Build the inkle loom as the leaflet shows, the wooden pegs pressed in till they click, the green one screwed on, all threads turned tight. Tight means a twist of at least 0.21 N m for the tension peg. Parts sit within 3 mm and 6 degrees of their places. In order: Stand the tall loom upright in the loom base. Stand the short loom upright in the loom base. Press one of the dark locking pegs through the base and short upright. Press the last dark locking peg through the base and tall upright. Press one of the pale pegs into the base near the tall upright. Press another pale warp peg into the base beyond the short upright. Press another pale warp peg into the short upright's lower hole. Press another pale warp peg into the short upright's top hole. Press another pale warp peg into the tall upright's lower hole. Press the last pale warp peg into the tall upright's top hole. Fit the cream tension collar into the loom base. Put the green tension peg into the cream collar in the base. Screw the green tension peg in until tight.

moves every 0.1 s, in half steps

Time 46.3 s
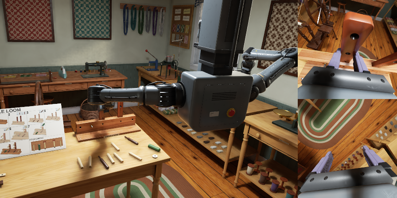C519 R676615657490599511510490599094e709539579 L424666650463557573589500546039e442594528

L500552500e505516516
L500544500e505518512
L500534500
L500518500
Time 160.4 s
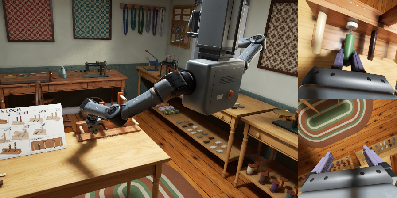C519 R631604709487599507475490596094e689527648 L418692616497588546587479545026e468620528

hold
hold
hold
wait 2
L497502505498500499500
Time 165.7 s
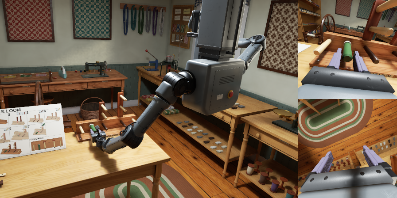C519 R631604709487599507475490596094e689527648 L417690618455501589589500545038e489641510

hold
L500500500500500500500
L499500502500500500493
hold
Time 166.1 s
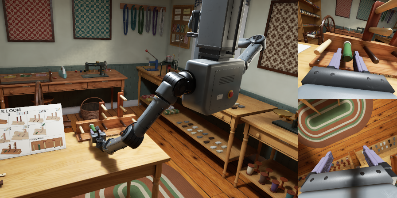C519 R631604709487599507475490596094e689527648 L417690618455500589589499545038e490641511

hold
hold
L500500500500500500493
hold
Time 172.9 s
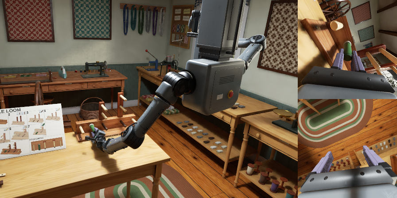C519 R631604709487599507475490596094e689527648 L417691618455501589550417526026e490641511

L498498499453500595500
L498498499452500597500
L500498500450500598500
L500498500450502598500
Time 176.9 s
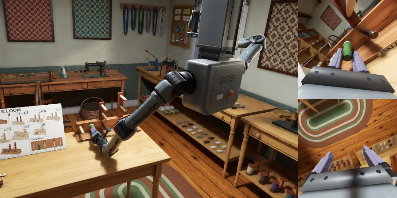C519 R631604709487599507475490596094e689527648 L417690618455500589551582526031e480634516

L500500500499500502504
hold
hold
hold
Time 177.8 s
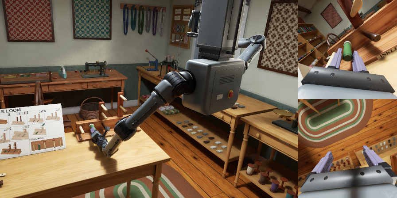C519 R631604709487599507475490596094e689527648 L417690618455500589566567533035e480634515

L502500501549500404500
L500500500550500402500
L500500500550500402500
L500500500549500404500
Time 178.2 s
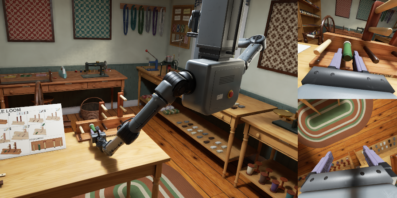C519 R631604709487599507475490596094e689527648 L417690618455500589589489545035e484637513

L500500500549498404500
L500500500549498404493
L500500500549500404500
L500500500546500409500
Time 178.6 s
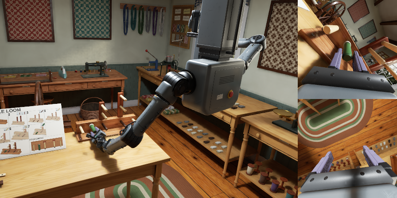C519 R631604709487599507475490596094e689527648 L417690618455500589553420527033e489641511

L498500499527500444500
L500500500509500480493
hold
hold
L498500499499500502500
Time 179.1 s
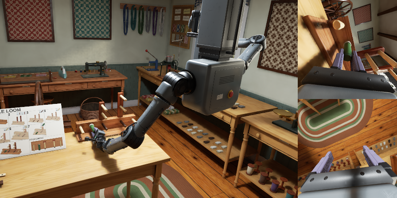C519 R631604709487599507475490596094e689527648 L417690618455500589538410520027e490642511

L500500500495500509493
L500500500478500543504
L500500500460500579500
L500500500453500593500
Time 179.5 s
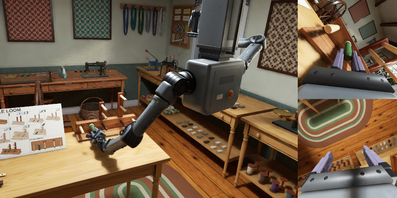C519 R631604709487599507475490596094e689527648 L417691618454500589564431533027e488640511

L500498500451502596500
L500498500450502598500
L500498500450502598500
L500498500451502596500
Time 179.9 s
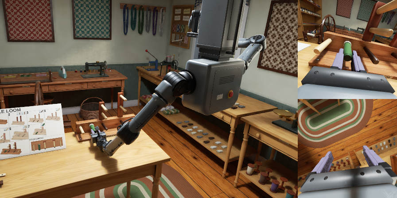C519 R631604709487599507475490596094e689527648 L417691618454500589589507546027e483637513

L500498500451502596510
L500500500450502598505
L501500498454502591508
L501500498471502555500
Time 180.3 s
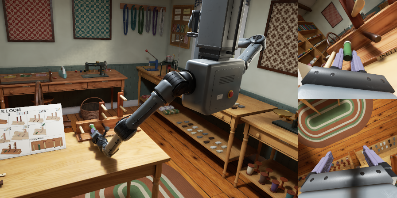C519 R631603709487599507475490596094e689527648 L417690618454500589556577529032e480634516

L500500500490502517500
L502500501
L502500501504500493500
L500502500521500459500
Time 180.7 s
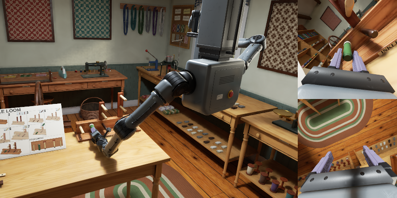C519 R631604709487599507475490596094e689527648 L417690618455500589552582526035e479634516

L500502500540500421500
L502500501549500404500
L502500501550500402500
L500500500549500404500
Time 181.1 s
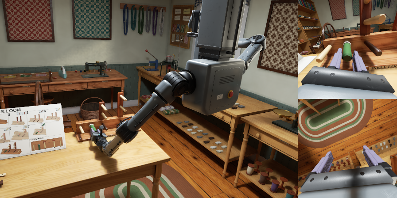C519 R631604709487599507475490596094e689527648 L417690618455500589587521544035e483636514

L498500499549500404500
L500500500548500403500
L500500500549500401493
L500500500550498402500
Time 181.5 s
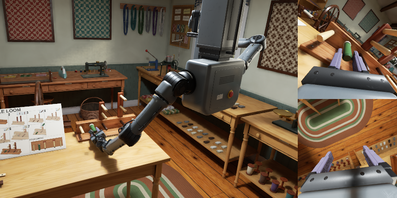C519 R631604709487599507475490596094e689527648 L417690618455500589572441536035e487639512

L502500501546498409500
L501500498529500445500
L498498499510500483493
L500500500
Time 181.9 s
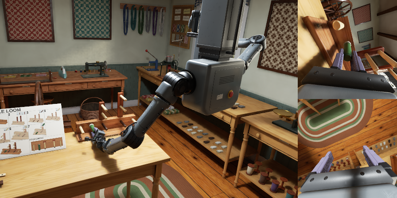C519 R631604709487599507475490596094e689527648 L417690618455500589539410520027e490642511

hold
hold
L500500500496500507493
L500500500477500540504
L500500500459500578500
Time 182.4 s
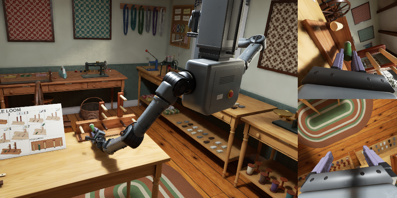C519 R631604709487599507475490596094e689527648 L417690618455500589550418526026e489641511

L500500500452500594500
L500500500451502596500
L500500500451502596500
L500500500451500596500
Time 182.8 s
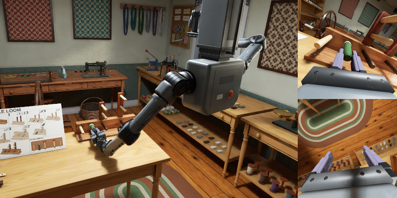C519 R631604709487599507475490596094e689527648 L417690618455500589588485545026e484638513

L500500500450500598500
L500500500450502598510
L500500500450502598505
L500500500455500589500
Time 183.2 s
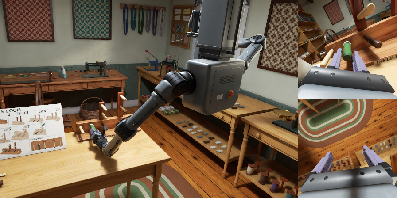C519 R631604709487599507475490596094e689527648 L417690618455500589568564535036e480634515

L500500500471500555500
hold
L500500500499500502504
hold
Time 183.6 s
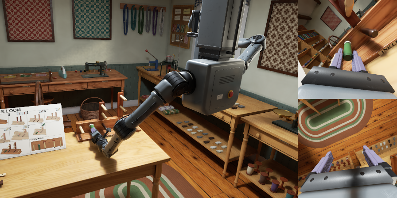C519 R631604709487599507475490596094e689527648 L417690618455500589550583525031e479634516

hold
hold
hold
hold
L500500500521500459500
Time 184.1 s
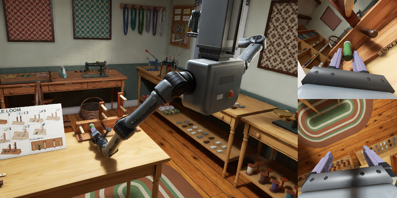C519 R631604709487599507475490596094e689527648 L417690618455500589550583526035e479634516

L500500500542500418500
L500502500549500404500
L502500501549500404500
L500500500550500402500
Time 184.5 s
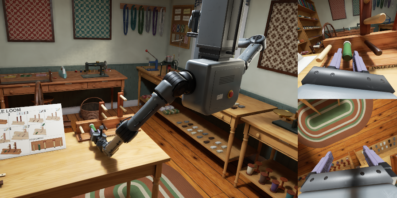C519 R631604709487599507475490596094e689527648 L417690618455500589587521544035e483636514

L498500499550500402500
L500500500549500404500
L502500501548500403493
L500500500548500403500
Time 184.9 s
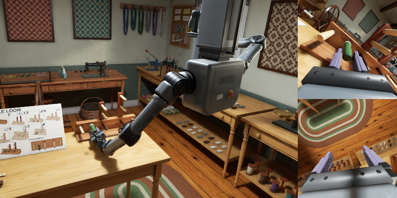C519 R631604709487599507475490596094e689527648 L417691618455500589572441537035e487639512

L500498500546498409500
L500500500529498445500
L500500500510500483493
hold
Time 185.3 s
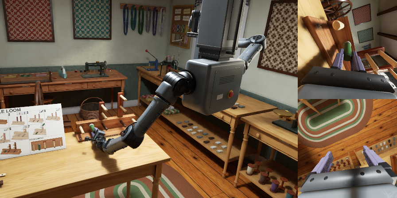C519 R631604709487599507475490596094e689527648 L417690618455500589539410520027e490642511

hold
hold
L500500500496500507493
L500500500479500541504
L500500500459500578500
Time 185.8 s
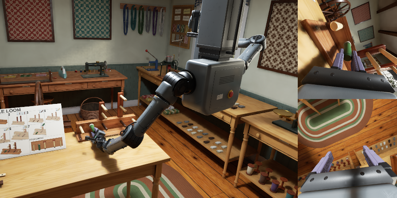C519 R631604709487599507475490596094e689527648 L417690618454500589551418526026e489641511

L500500500452500594500
L500500500451502596500
L500500500451502596500
L500500500450502598500
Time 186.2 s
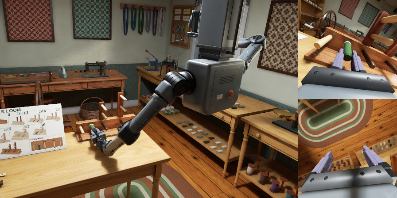C519 R631604709487599507475490596094e689527648 L417690618454500589588485545026e484638513

L500500500450502598500
L500500500450502598510
L500500500451502596505
L500500500455502589509
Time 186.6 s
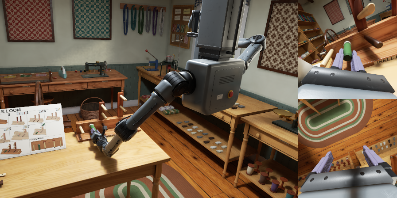C519 R631604709487599507475490596094e689527648 L417690618455500589569564535026e480635516

L501500498471500555500
L501500498489500519500
hold
L499500502504502493500
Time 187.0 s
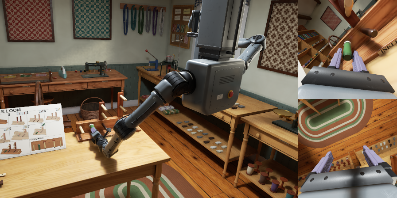C519 R631604709487599507475490596094e689527648 L417690618454500589550583525035e479633516

L499500502522500457500
L502500501540500421500
L503500499548500406500
L502500501550500402500
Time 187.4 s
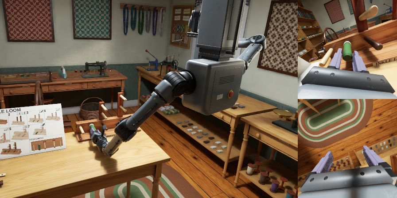C519 R631604709487599507475490596094e689527648 L417690618455500589582541541035e481635514

L500500500550500402500
L500500500549500404500
L500500500549500404500
L500500500548500403493
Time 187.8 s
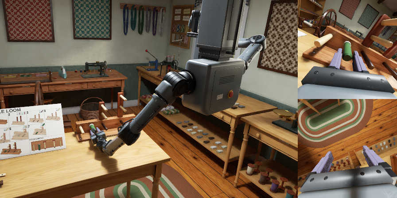C519 R631604709487599507475490596094e689527648 L417690618455500589582459541035e486639512

L498500499548500403500
L500500500546498409500
L502500501530498443500
L500500500510500483493
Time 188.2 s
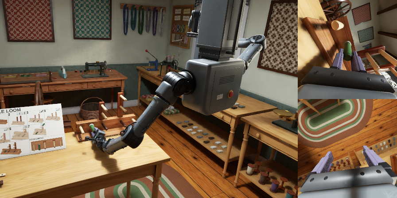C519 R631604709487599507475490596094e689527648 L417691618455500589540410520028e490641511

hold
hold
hold
L498498499496500507493
L498498499479500541504
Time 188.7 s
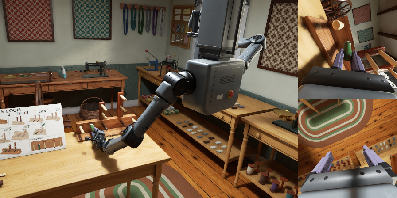C519 R631604709487599507475490596094e689527648 L417691618455500589541411521027e490641511

L498500499460500579500
L498498499452500594500
L498498499450500598500
L500498500450500598500
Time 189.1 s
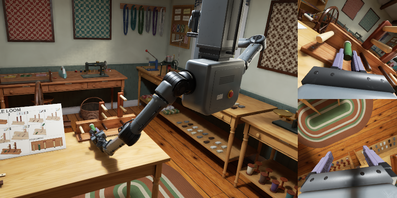C519 R631604709487599507475490596094e689527648 L417691618455500589584466543027e485638512

L500498500451502596500
L500498500451502596500
L500498500451502596510
L500498500450502598505
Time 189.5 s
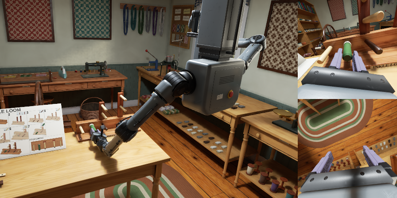C519 R631603709487599507475490596094e689527648 L417690618455500589579546540037e481635515

L500502500454500591500
L502502501471500555500
L502502501494500510500
L500500500520500461504
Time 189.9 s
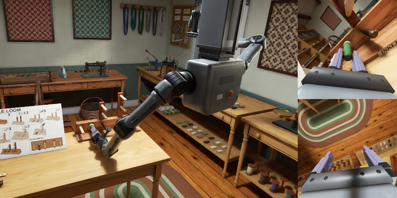C519 R631604709487599507475490596094e689527648 L417690618454500589552582526032e479633517

L500500500540500421500
L502500501548500406500
L502500501550500402500
L501502498550500402500
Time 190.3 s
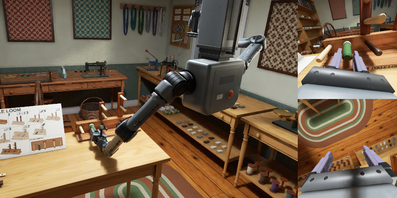C519 R631604709487599507475490596094e689527648 L417690618455500589587521544036e482636514

L499500497550500402500
L500500500550500402500
L499500502549500404493
L500500500549498404500
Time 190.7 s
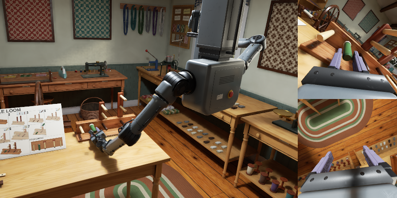C519 R631604709487599507475490596094e689527648 L417690618455500589572441536036e487639512

L501500498546498409500
L502500501527500444500
L500498500508500482493
L498498499501500498500
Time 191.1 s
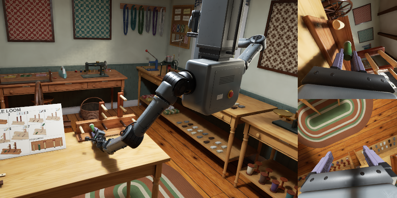C519 R631604709487599507475490596094e689527648 L417691618455501589539410520027e489641511

hold
hold
L498498499498500508493
L498498499479500541504
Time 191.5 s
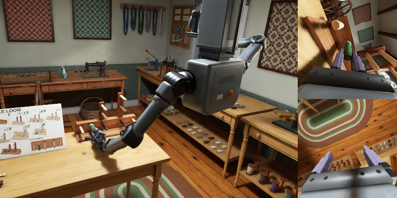C519 R631603709487599507475490596094e689527648 L417691618455500589544413523027e489641511

L498498499460500579500
L498498499453500595500
L498498499451502599500
L500498500450502598500
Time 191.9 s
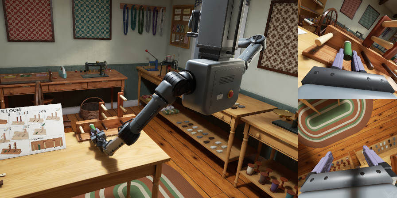C519 R631603709487599507475490596094e689527648 L417691618455500589586476544027e485638512

L500498500451502596500
L500498500451502596500
L500498500452502597510
L500498500450502598505
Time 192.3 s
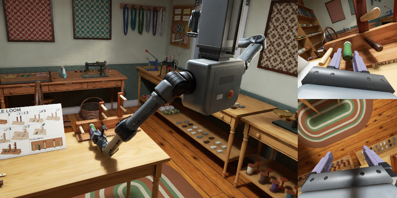C519 R631603709487599507475490596094e689527648 L417690618455500589574555538037e481635515

L501502498452500590500
L500500500471500555500
L502502501492502518500
L502502501499502502503
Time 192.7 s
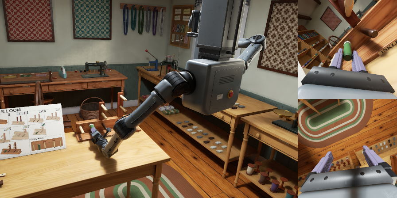C519 R631604709487599507475490596094e689527648 L417690618455500589550583525032e479633517

L500500500500500500500
hold
hold
hold
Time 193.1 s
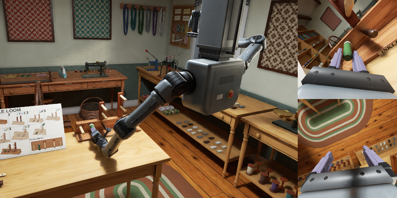C519 R631604709487599507475490596094e689527648 L417690618455500589550583525035e479633517

hold
hold
L500500500521500459500
L500500500543500416500
L502502501549500404500
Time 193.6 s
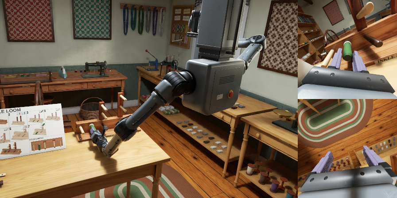C519 R631604709487599507475490596094e689527648 L417690618455500589577550539035e480634515

L502500501549500404500
L500500500549500401500
L499500497549500401500
L500500500549500404500
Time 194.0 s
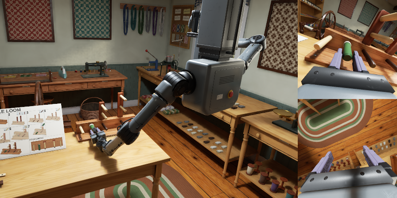C519 R631604709487599507475490596094e689527648 L417690618455500589585469543035e484637513

L500500500549498404493
L500500500549498404500
L500500500545500411500
L502500501529500445500
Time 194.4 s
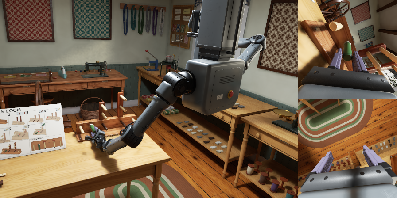C519 R631604709487599507475490596094e689527648 L417690618455500589542412521032e489641511

L500500500508500482500
L500500500502500497493
L498500499500500500500
hold
